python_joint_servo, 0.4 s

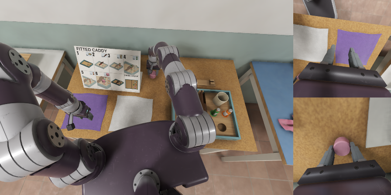R joints 3 82 7 47 -1 43 16, 591 -219 37, 0 -1 -100, 33 94 0, 50. L joints 13 9 45 118 0 8 -35, 303 242 178, 0 0 -100, 39 92 0, 44. Torso joints 821. Base. Camera 3 -16 876, 43 -11 -90, -25 -97 0
right.servo_j([0.054, 1.437, 0.119, 0.822, -0.009, 0.757, 0.286])
right.gripper.move(0.050)
left.servo_j([0.218, 0.163, 0.783, 2.057, 0.003, 0.134, -0.617])
left.gripper.move(0.044)
torso.move(0.821)
base.move(0.000, 0.000, 0.000)

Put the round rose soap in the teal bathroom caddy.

right.servo_j([0.070, 1.270, 0.184, 0.977, 0.003, 0.697, 0.279])
right.gripper.move(0.041)
left.servo_j([0.219, 0.162, 0.784, 2.059, 0.003, 0.133, -0.617])
